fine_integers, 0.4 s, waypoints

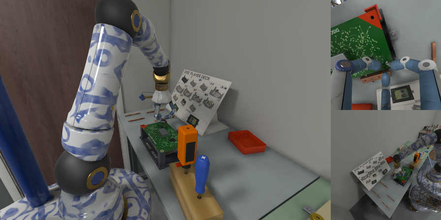R 440 221 90, 0 0 -100, 87 49 0, 21, tips 0 -18 133, 16 9 132, -16 9 133. Base. Camera 38 -328 437, 56 73 -40, 79 -61 0
43955,22094,9011,-15774,-27118,-40,2129,0,-1849,13259,1621,940,13241,-1622,931,13273,0,0,0

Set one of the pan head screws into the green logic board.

43530,21949,9135,-18477,-25344,-41,2215,0,-1811,13242,1674,960,13243,-1603,918,13252,-1,1,0
